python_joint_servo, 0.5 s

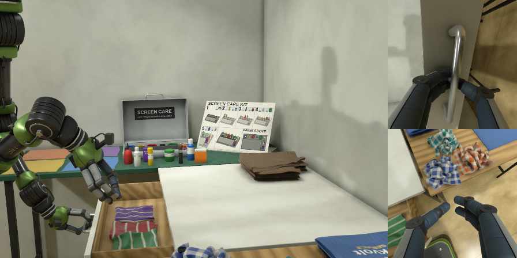R joints 41 0 119 47 -99 73, 489 -442 1008, 50 -24 -83, -36 -93 5, 8, tips 0 -13 146, 12 11 147, -12 12 147. L joints -54 -23 78 -43 -42 84, 363 101 722, 96 0 -28, -28 -1 -96, 0, tips 0 1 141, 12 -1 142, -12 1 143. Torso joints 699. Base. Camera 557 -1418 1326, 13 98 -17, 99 -13 -2
right.servo_j([0.716, 0.001, 2.076, 0.816, -1.728, 1.269])
right.gripper.move(0.008)
right.move_thumb(0.000, -0.013, 0.146)
right.move_index(0.012, 0.011, 0.147)
right.move_middle(-0.012, 0.012, 0.147)
left.servo_j([-0.947, -0.397, 1.355, -0.742, -0.730, 1.462])
left.gripper.move(0.000)
left.move_thumb(0.000, 0.001, 0.141)
left.move_index(0.012, -0.001, 0.142)
left.move_middle(-0.012, 0.001, 0.143)
torso.move(0.699)
base.move(0.000, 0.000, 0.000)

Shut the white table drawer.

right.move_thumb(0.000, -0.013, 0.145)
right.move_index(0.012, 0.012, 0.147)
right.move_middle(-0.012, 0.012, 0.146)
left.servo_j([-0.898, -0.388, 1.357, -0.724, -0.712, 1.402])
left.gripper.move(0.001)
left.move_thumb(0.000, -0.011, 0.134)
left.move_index(0.012, 0.005, 0.139)
left.move_middle(-0.012, 0.008, 0.139)
